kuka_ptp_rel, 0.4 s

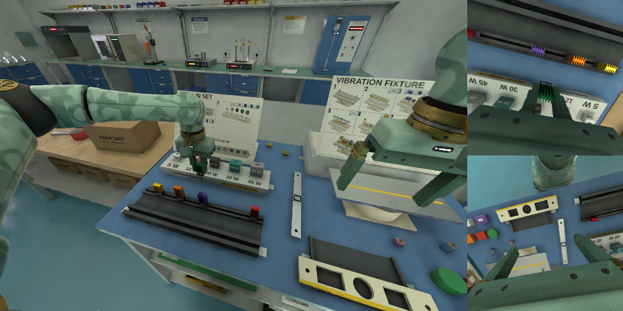R joints 137 43 -103 115 -97 110 -146, 413 -175 238, 0 0 -100, 0 100 0, 110. L joints 117 45 -113 100 129 -94 80, 513 242 86, -1 0 -100, -1 100 0, 25. Torso joints 273. Base. Camera 175 24 457, 74 22 -63, 28 -96 0

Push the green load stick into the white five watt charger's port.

L: PTP_REL {A1 -0.95, A2 3.33, A3 2.06, A4 -14.30, A5 3.39, A6 -5.84, A7 -14.33}
L: GRIP(0.8)
